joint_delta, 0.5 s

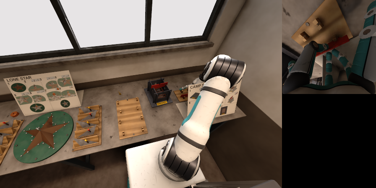R joints 45 42 82 6 61 132, 497 -411 66, 0 13 -99, -100 1 0, 15, tips 0 -15 146, 113 -37 129, 10 14 146, -9 12 145, -113 -37 129. Torso joints 628. Base. Camera 18 166 750, 63 -15 -76, -23 -97 0

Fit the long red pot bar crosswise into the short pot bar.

R500507503501490499496t500504499i499500501m498496499r503496499l501500501 B500500500
